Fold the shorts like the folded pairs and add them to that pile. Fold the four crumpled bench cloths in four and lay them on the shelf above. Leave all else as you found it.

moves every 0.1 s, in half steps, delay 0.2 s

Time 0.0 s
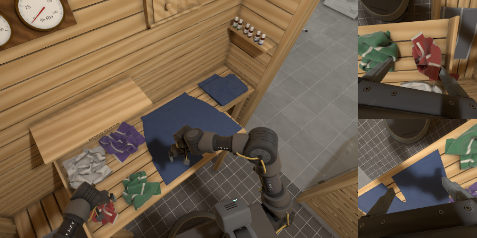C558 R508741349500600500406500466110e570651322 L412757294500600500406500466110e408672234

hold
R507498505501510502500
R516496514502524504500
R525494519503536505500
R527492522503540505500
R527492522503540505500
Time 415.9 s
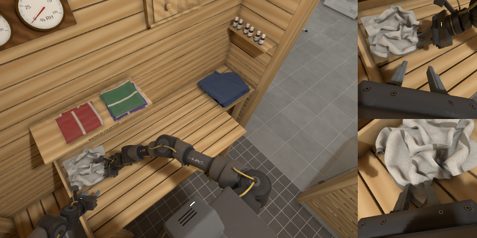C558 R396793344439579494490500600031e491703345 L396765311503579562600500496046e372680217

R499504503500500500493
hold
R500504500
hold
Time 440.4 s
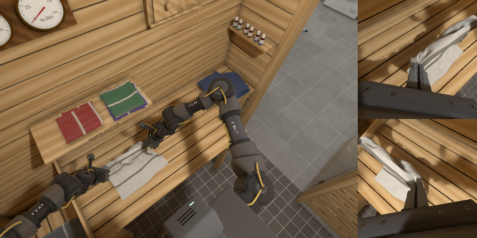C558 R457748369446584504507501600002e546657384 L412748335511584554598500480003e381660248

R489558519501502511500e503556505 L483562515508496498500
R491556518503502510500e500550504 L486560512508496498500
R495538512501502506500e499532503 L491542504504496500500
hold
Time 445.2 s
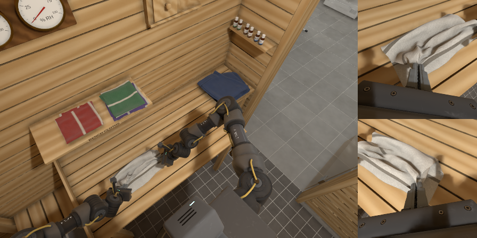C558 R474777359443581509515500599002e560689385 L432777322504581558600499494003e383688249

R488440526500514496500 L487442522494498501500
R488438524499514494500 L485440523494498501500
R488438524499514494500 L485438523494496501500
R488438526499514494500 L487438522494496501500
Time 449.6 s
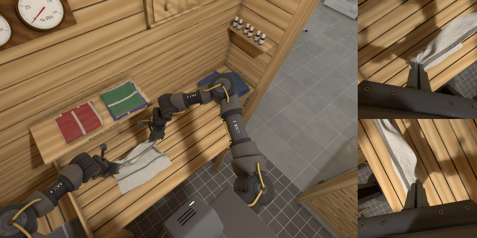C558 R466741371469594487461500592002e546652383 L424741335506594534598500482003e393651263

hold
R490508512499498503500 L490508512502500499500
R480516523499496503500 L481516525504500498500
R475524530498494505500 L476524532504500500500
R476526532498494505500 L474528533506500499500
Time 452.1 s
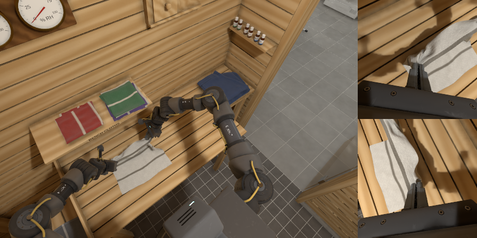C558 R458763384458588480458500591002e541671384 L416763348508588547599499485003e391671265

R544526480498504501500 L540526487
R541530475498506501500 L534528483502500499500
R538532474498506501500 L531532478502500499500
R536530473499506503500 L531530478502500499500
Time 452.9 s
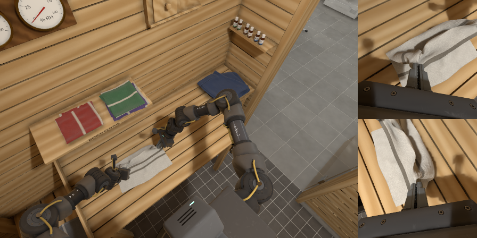C558 R474774375453587483465500594002e558678387 L430774342508587549599500485003e392679266

R517526467499508503500 L512526471504502500500
R514524466499508503500 L510522470
R511524463499510503500 L506524468504500498500
R508522462499510503500 L505522466
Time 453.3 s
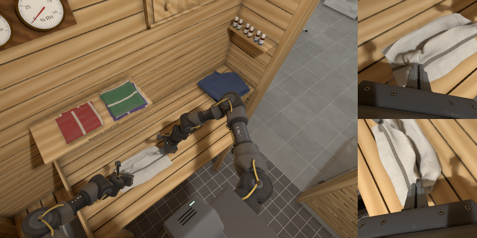C558 R478780369451586485470500595002e563683386 L433780337508586551599500484003e392684264

R506522463499510503500 L504524467502502499500
R504520467499510503500e498520496 L501520470503502501500
R503520470499510503500e496518497 L499520471504502500500
R501520470499510503500 L499518471
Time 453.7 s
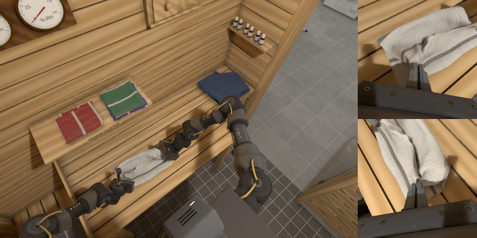C558 R480784362449585488477500597002e564688386 L434784330509585552599500484003e389688260

R500518469499510503500 L497518472504502498500
R498516470500510504500 L497516472
R496516470500510504500 L495518471502502499500
R495516473499510503500 L495516473502502499500
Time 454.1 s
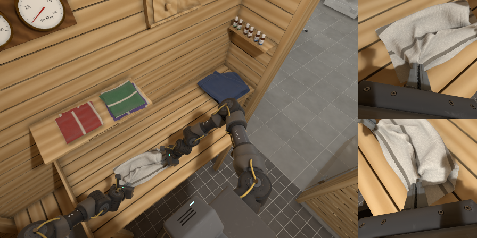C558 R480788356446584491483500599002e564692385 L434788325510584554598500483003e387692255

R498510483 L496510482503502501500
hold
hold
hold
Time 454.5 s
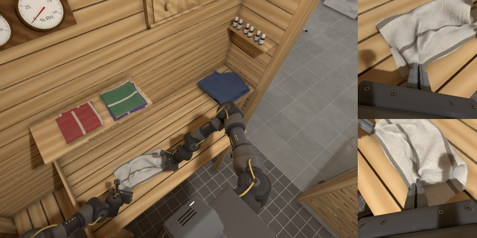C558 R479790351445583494489500599002e563697384 L433790320510583555598500482003e385695250

hold
R506498490501508502500
R512498480499514503500
R518498473500518504500
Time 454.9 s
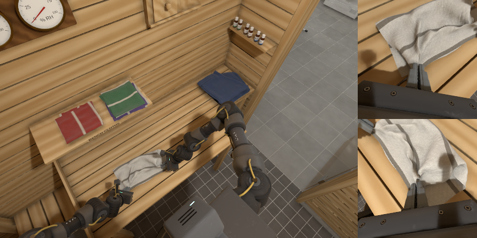C558 R479790351444583494489500599002e563697384 L433790320510583555598500482003e385695250

R518500473500518504500
R515506477501516502500
R512512479501514502510
R509512482501512502505
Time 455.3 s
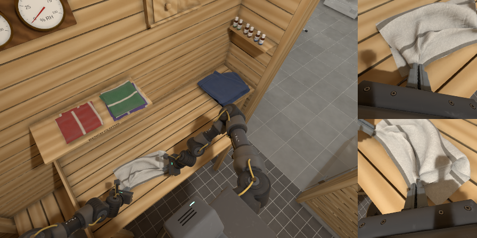C558 R483790346442582500501500600002e566700383 L433790320510583555598500482003e385695250

R511510486499510503510
R509504491
R509502496500500500508
R508500498500500500500
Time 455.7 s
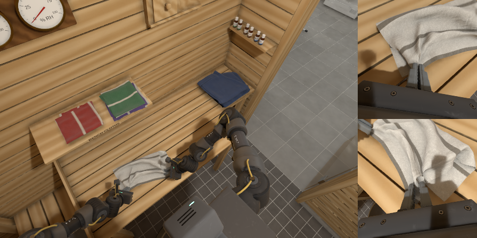C558 R484792343441581505508500600014e567705381 L433790320510583555598500482003e385695250

R506502499500500500507
R506502499
R509500500500500500507
R509500500
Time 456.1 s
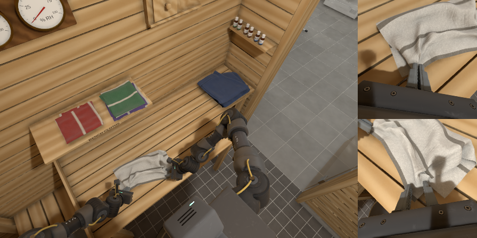C558 R486793343441581505508500600027e569706381 L433790320510583555598500482003e385695250

R507500501500500500509
R507500501
R509498500500500500496
R515490499
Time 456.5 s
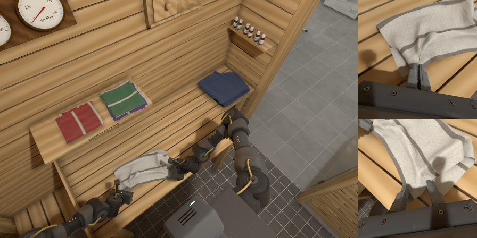C558 R487793343441581505508500600043e571706381 L433790320510583555598500482003e385695250

R520480499500500500493
R520468499
R513462500e511470508
R505474497
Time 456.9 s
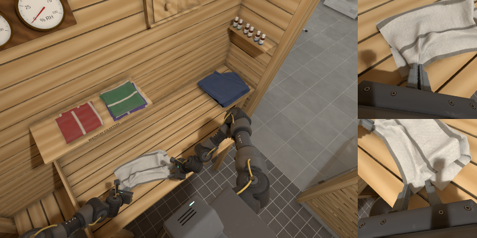C558 R491790343441581505508500600036e574705381 L433790320510583555598500482003e385695250

hold
R502500499
hold
hold
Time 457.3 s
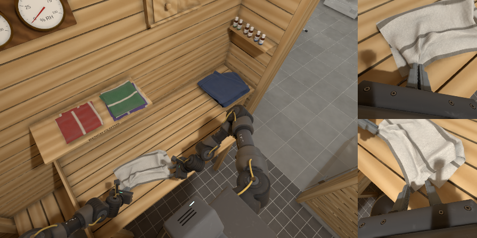C558 R492786342441581505508500600036e575701382 L433790320510583555598500482003e385695250

hold
R492506497499512494500
R484514495497526490497
R479518493496534488500
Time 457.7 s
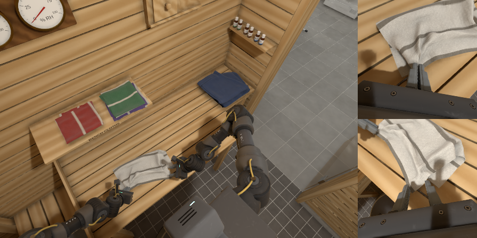C558 R492786343442581505509500600036e576701382 L433790320510583555598500482003e385695250

R481518494497536486500
R483516493497534486500
R484516495498532487500e377488488
R490516498498522492500
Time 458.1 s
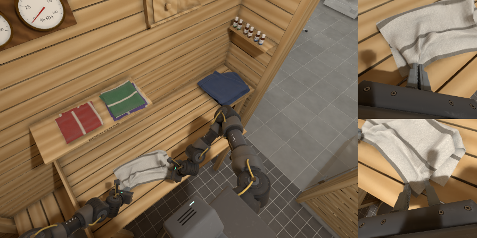C558 R488789341451586515531501595033e561702382 L433790320510583555598500482003e385695250

R496516502500510496500
R503516501
R504514498
R502508499
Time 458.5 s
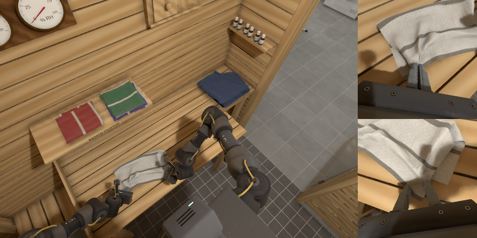C558 R486793341457588520542500591033e546701381 L433790320510583555598500481003e385695250

R500504500
hold
R500504500500500500493
hold
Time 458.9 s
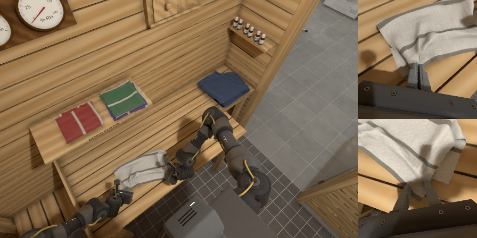C558 R487793341457588520542500591033e546702380 L433790320510583555598500482003e385695250

hold
hold
R498504501499500498495
hold
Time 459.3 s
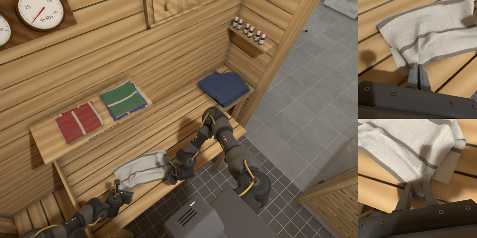C558 R487793341457588520542500591026e546703380 L433790320510583555598500482003e385695250

hold
hold
hold
R498504501500500500494
hold
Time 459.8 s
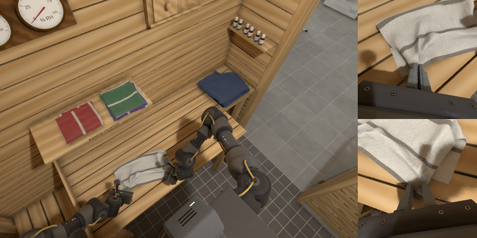C558 R487793341457588520543500590021e545702380 L433790320510583555598500482003e385695250

hold
hold
R500504500500500500495
R498504501
hold
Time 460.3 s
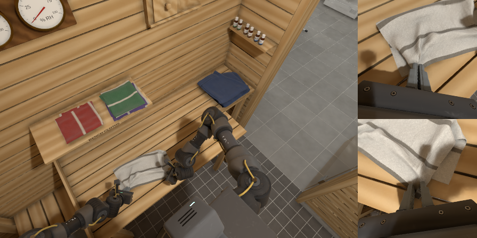C558 R486793341457588520543500590015e545702380 L433790320510583555598500482003e385695250

hold
hold
R500504500500498500496
R498504501
R500504500500500500503
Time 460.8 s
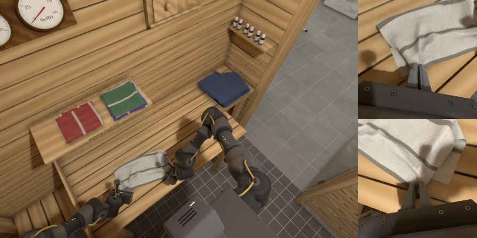C558 R486793341457588520543500590005e545702380 L433790320510583555598500482003e385695250

hold
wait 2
R498504501499500498495
hold
hold
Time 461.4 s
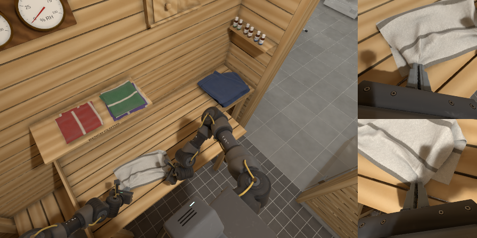C558 R486793341457588521542500591005e545703380 L433790320510583555598500482003e385695250

hold
hold
hold
hold
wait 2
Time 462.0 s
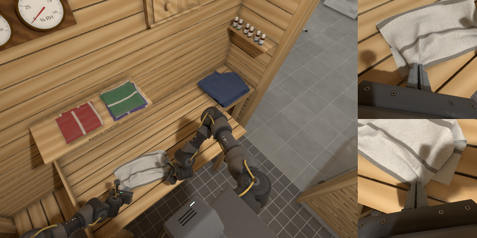C558 R486794341458588520543500590002e545702380 L433790320510583555598500482003e385695250

hold
R502486504501504502500 L501490497496508500500
R503470505502508504500 L501480493494516501500e492484493
R501458506502512504500 L502472490492522502500e490474494
R500456504502510504500 L501470488492520502500e493470499
R499448503500500500500 L503462487492516502500
R499444503499490498500 L504454487490508503500
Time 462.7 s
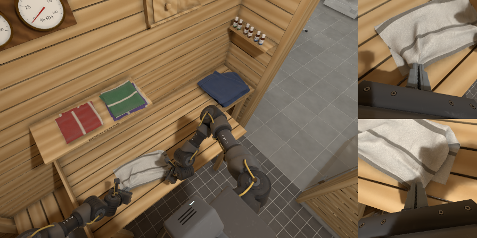C558 R486789342457587523547500588002e543699381 L433787319514585551596500473003e383692249

R497442504499478494500 L508446485490500503500
R496440502498470492500 L510440484490496503500
R496438500498468492500 L508438480492494502500
R495438498498468492500 L508436480493494504500
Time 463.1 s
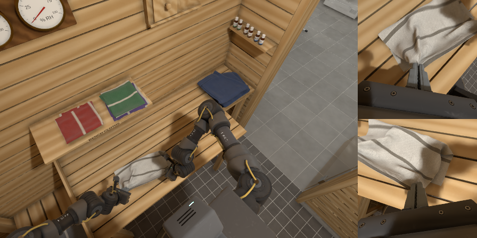C558 R486778342457588520542500591002e540690382 L434779317516588545594500467003e383683250

R495438498498470492500e513432509 L508438480491494504500
R496438497497470490500 L509436482490494503500
R498436496498474492500 L509434482492494502500e510428511
R500434496498480492500 L510432479492498502500e510428506
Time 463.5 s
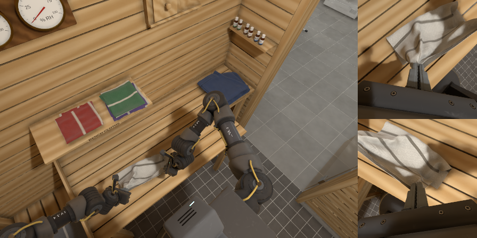C558 R485766342458590510522499598002e544677385 L436766313512590541596500471003e383672253

R501432493498484492500 L509432478492500502500e513426504
R502432490500486491500 L509432478492500502500
R501432488501486493500 L510432479493498504500
R501430488501484493500 L509430482493498504500
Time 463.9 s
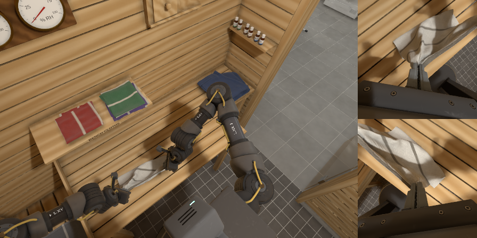C558 R485753341462592503507500600002e545663385 L437753309510593536596500473003e385658254

R504432489499484494500 L507432483492500502500
R504432489499486494500e507432483 L508432485494500501500
R502434490501488493500 L507434487494500501500
R502436490501490493500 L505436488494502501500
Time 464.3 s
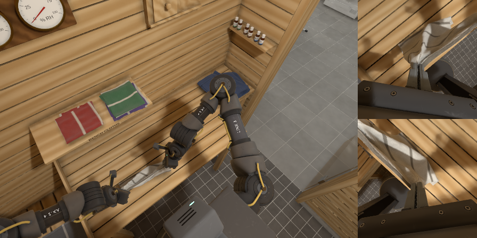C558 R485739339466594499496500600002e545651383 L439739305509594532597500474003e388644253

R503440492501494493500 L502440490494502501500e521444483
R504442494499496494500 L503442492495502503500
R502444495501498493500 L504444494495502503500
R504444494500498496500 L504444494494504501500
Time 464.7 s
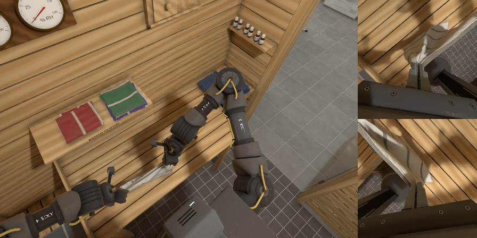C558 R485726337471596497490500599002e547638379 L440726303508596528597500474003e391633249

R503444492502498495500 L502442495494504501500
R501446493502496495500 L502446495
R502464495500498496500 L501464497496502502500
hold
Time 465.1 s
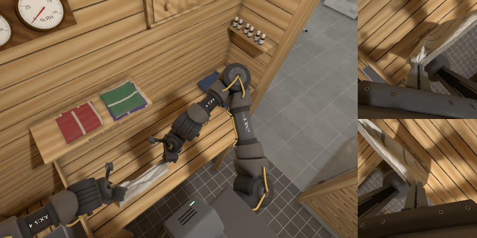C558 R486715336474596497488500599002e549630376 L441715302508597525596500472003e394624245

hold
R499502503
hold
hold
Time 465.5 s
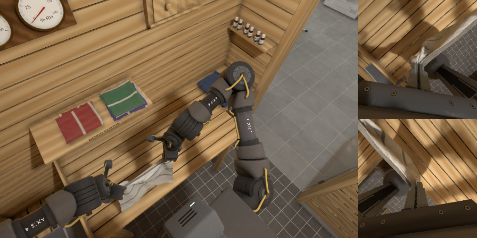C558 R486711335476597497488500599002e550626374 L441710301507597523596500471003e395621244

hold
L501500497
R502500499 L501500497
hold
